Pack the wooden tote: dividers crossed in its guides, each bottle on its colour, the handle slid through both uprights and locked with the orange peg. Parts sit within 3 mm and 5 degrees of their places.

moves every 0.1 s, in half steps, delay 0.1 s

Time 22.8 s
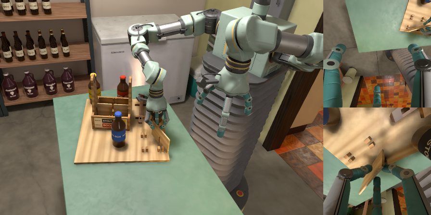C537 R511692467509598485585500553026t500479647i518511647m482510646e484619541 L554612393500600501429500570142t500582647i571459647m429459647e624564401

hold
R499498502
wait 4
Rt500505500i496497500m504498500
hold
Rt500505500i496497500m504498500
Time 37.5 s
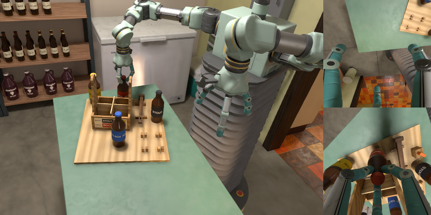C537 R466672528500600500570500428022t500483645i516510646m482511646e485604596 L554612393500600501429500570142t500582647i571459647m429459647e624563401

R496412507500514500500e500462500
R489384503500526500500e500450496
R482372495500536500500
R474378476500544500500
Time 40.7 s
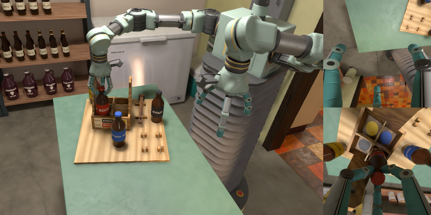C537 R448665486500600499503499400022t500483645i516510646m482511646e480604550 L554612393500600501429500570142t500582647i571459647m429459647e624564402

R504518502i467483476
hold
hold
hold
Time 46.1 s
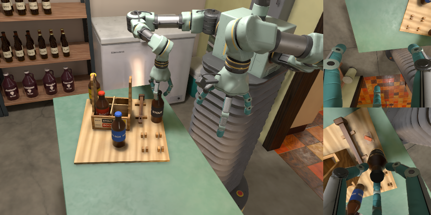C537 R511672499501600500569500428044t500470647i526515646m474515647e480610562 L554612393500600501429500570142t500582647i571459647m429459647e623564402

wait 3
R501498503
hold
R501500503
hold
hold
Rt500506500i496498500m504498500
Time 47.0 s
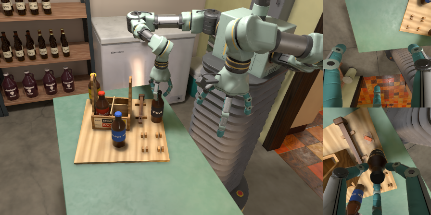C537 R511673500500600500569500428044t500470647i526515646m474515647e480611563 L554612393500600501429500570142t500582647i571459647m429459647e623564402

R501496503
Ri496498500m504498500
Rt500506500i496498500m504498500
R502496501t500506500i496498500m504498500
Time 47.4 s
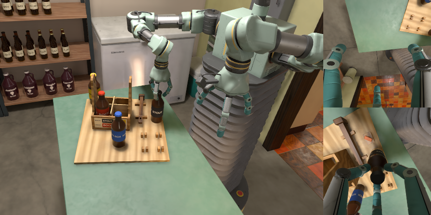C537 R511673500500600500569500428036t500475647i523513646m477513647e480611563 L554612393500600501429500570142t500582647i571459647m429459647e623564402

Ri496498500m504498500
Rt500506500i496498500m504498500
Rt500501500i496498500m504498500
Rt500502499i499500499m501499499
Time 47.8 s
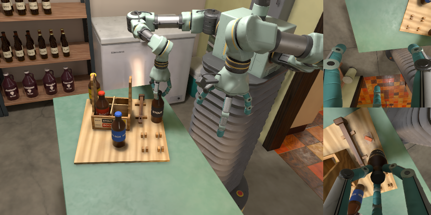C537 R511672500500600500569500428026t500481647i519511647m481511647e480610563 L554612393500600501429500570142t500582647i571459647m429459647e623564402

Rt500512494i486492492m514492492
Rt500523487i473485482m527485482
Rt500529482i466480474m534480474
hold
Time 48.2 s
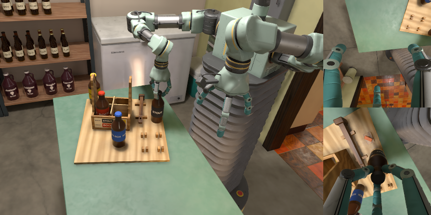C537 R511673500500600500569500428022t500483646i517510646m482510646e480611563 L554612393500600501429500570142t500582647i571459647m429459647e623564402

hold
Rm533481475
hold
R502494501
R502490501
R502486501
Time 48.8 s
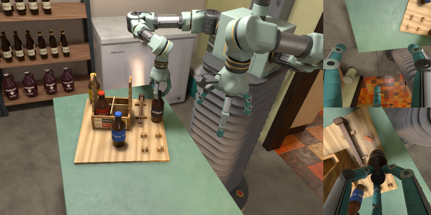C537 R511673500500600500569500428021t500484646i517510645m483510646e480611563 L554612393500600501429500570142t500582647i571459647m429459647e623564402

R502478501
R497466505500496500500
R488450510500492500500
R473430522500488500500
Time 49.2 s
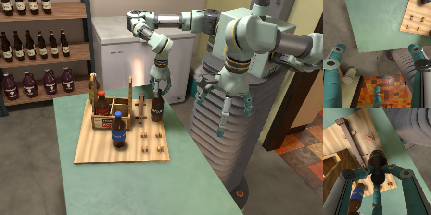C537 R511670500500600500570500428021t500484646i517510645m483510646e480609563 L554612393500600501429500570142t500582647i571459647m429459647e623564402

R457414536500484500500
R439404554500480500500
R425404567500478500500
R412410574500478500500
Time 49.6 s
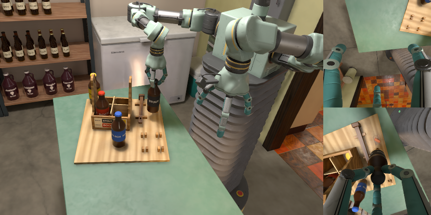C537 R504658505500600500576500434021t500484646i517510645m483510646e480602570 L554612393500600501429500570142t500582647i571459647m429459647e623564402

R403420574500478500500e520446593
R392432566500480500500
R381444552500482500500
R373460529499484502500
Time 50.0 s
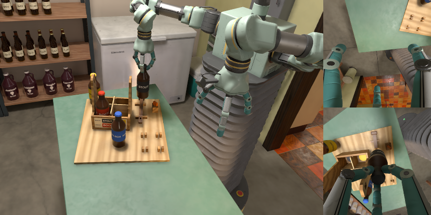C537 R489646516501600500582499443021t500484646i517510645m483510646e482593585 L554612393500600501429500570142t500582647i571459647m429459647e623564401

R366474503501486503500
R363484477501488503500
R365490456501490503500
R379496442
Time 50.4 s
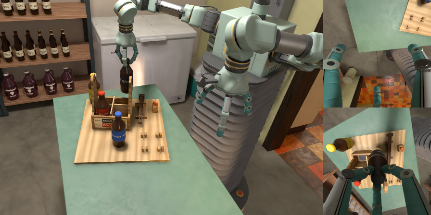C537 R468643517501600500586499449021t500484646i517510645m483510646e483590587 L554612393500600501429500570142t500582647i571459647m429459647e623564401

R395500437499494502500i468479475m534482474
R417504442
R440506451
R462506465
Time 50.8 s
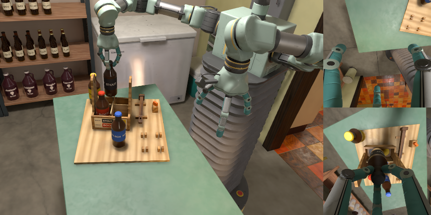C537 R451643508501600500588499452021t500484646i517510645m483510645e481589574 L554612393500600501429500570142t500582647i571459647m429459647e624564401

hold
R494500490
hold
hold
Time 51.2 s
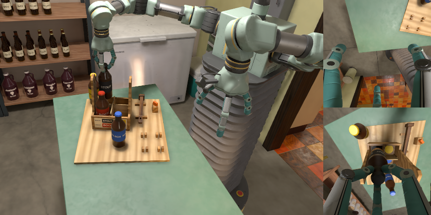C537 R448644504501600500588499452021t500484646i517510645m483510645e480589568 L554612393500600501429500570142t500582647i571459647m429459647e624564401

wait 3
R504494500
hold
hold
R504504500
R502516501
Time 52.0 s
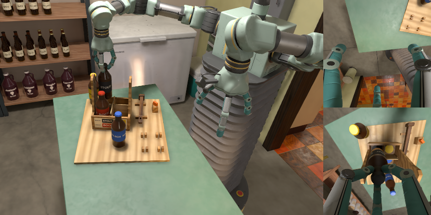C537 R448644504500600500588500452021t500484646i517510645m483510645e480589567 L554612393500600501429500570142t500582647i571459647m429459647e624564401

R499532502
R499544502
R499556502
R501564503
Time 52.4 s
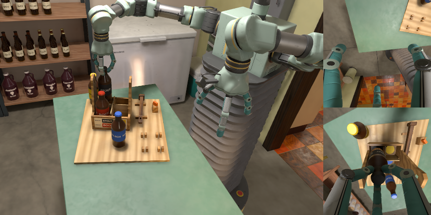C537 R447650504500600500588500452021t500484646i517510645m483510645e480591567 L554612393500600501429500570142t500582647i571459647m429459647e624564401

R501570503
R504572502500500500500
R504568502
R504562502
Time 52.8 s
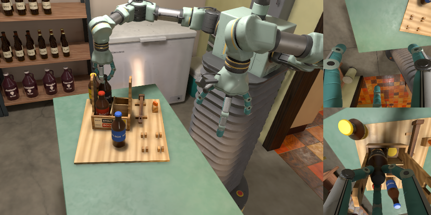C537 R447661504501600500588500452021t500484646i517510645m483510645e480597568 L554612393500600501429500570142t500582647i571459647m429459647e624564401

R502548501
R504534502
hold
hold
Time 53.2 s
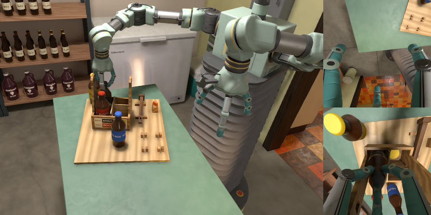C537 R447669504501600500588500452021t500484646i517510645m483510645e480602567 L554612393500600501429500570142t500582647i571459647m429459647e624564401

hold
hold
R502496501
R499498502
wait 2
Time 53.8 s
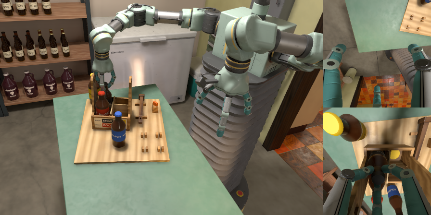C537 R447670504501600500588500452021t500484646i517510645m483510645e480603567 L554612393500600501429500570142t500582647i571459647m429459647e624564401

hold
hold
R504496500t500514493i482489490m518489490
Rt500499500i499500500m501500500
Rt500499500i501501500m499501500
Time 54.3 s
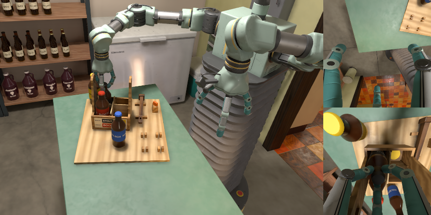C537 R446670504501600500588500452022t500483646i517510646m483510646e480603567 L554612393500600501429500570142t500582647i571459647m429459647e624564401

Rt500498500i502501500m498502500
Rt500497499i503501499m498502499
Rt500492500i506503500m494503500
Rt500491500m494503500
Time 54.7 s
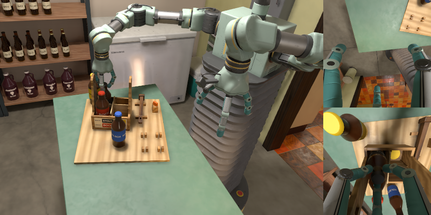C537 R446670504501600500588500452029t500479646i520511646m480512646e480603567 L554612393500600501429500570142t500582647i571459647m429459647e624564401

Ri504502501m496502501
hold
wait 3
R502482501t500499500i501501500m499501500
R502468501
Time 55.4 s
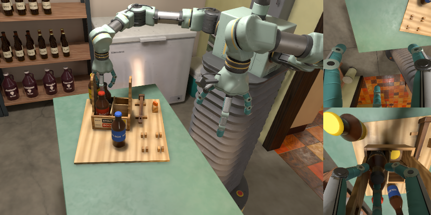C537 R446670504501600500588500452041t500471646i525514646m475514647e480603567 L554612393500600501429500570142t500582647i571459647m429459647e624564401

R503450499
R504444502500498500500
R503450504500488500500
R500464509500474500500
